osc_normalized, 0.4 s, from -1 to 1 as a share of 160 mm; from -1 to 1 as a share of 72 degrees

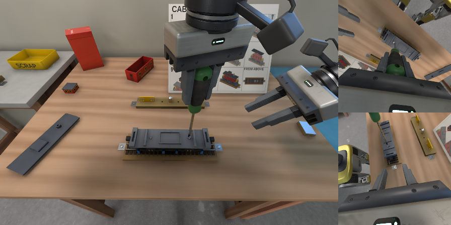R 339 -202 132, 3 71 -71, 100 -5 -1, 43. L 327 -53 207, 0 0 -100, -35 94 0, 32. Base. Head 0 48. Camera 119 0 387, 67 0 -74, 0 -100 0

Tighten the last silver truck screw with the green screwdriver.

[0.000, 0.000, 0.000, 0.000, 0.000, 0.000, 0.22, -0.005, -0.001, 0.007, 0.002, 0.002, 0.691, 0.60, 0.000, 0.000, 0.000, 0.000, 0.000]
